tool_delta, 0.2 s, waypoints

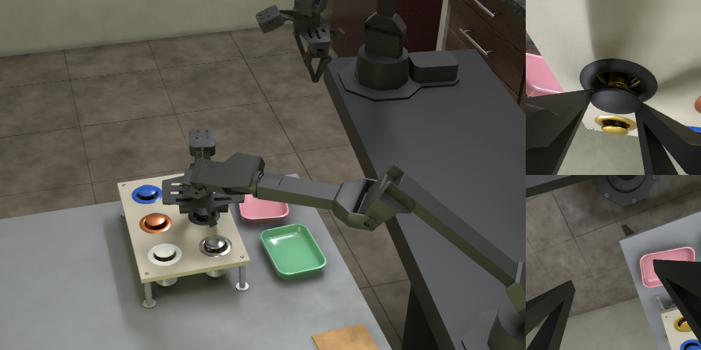R 109 875 1600, -1 100 1, 18 1 -98, 66. L -101 1034 1338, -5 80 60, -100 -1 -7, 37. Camera 1131, 1 58 81, 100 -1 0

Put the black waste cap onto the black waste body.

R500500500500500500500 L501500500505490505490
